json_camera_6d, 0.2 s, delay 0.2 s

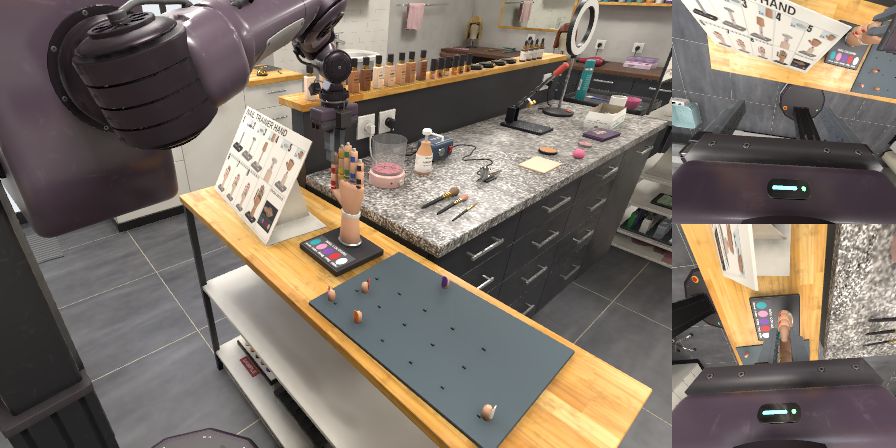R -3 -171 989, 1 87 49, 78 -31 54, 16. L -247 -362 928, -1 86 50, 71 36 -61, 110. Base. Camera 1437, 1 -86 -51
{"right": {"position": [-0.003, -0.171, 0.989], "rotation": [-0.627, -0.378, 0.681, 0.779, -0.311, 0.544], "gripper": 0.016}, "left": {"position": [-0.247, -0.362, 0.928], "rotation": [0.706, -0.353, 0.614, 0.708, 0.361, -0.607], "gripper": 0.110}, "base": [0.000, 0.000, 0.000]}

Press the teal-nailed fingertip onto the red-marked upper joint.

{"right": {"position": [-0.004, -0.162, 0.994], "rotation": [-0.628, -0.375, 0.683, 0.779, -0.309, 0.546], "gripper": 0.000}, "left": {"position": [-0.247, -0.362, 0.929], "rotation": [0.706, -0.352, 0.614, 0.708, 0.362, -0.606], "gripper": 0.110}, "base": [0.000, 0.000, 0.000]}
